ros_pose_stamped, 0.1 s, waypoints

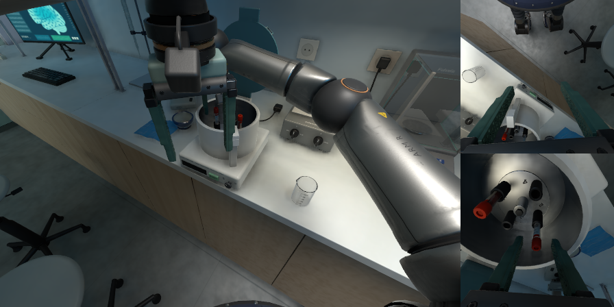R 657 -115 176, 37 -4 -93, 12 99 0, 48. L 346 -32 307, 0 0 -100, 0 100 0, 80. Camera 119 -21 514, 69 -18 -70, -26 -97 0
right_pose: {position: {x: 0.6567, y: -0.1146, z: 0.1764}, orientation: {x: 0.057, y: 0.980, z: -0.010, w: 0.189}}
right_gripper: {position: 0.0482}
left_pose: {position: {x: 0.3463, y: -0.0322, z: 0.3067}, orientation: {x: 0.000, y: -1.000, z: 0.000, w: 0.000}}
left_gripper: {position: 0.0800}

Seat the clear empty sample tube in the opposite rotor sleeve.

right_pose: {position: {x: 0.6524, y: -0.1161, z: 0.2385}, orientation: {x: 0.056, y: 0.980, z: -0.009, w: 0.190}}
left_pose: {position: {x: 0.3462, y: -0.0322, z: 0.3067}, orientation: {x: 0.000, y: -1.000, z: 0.000, w: 0.000}}
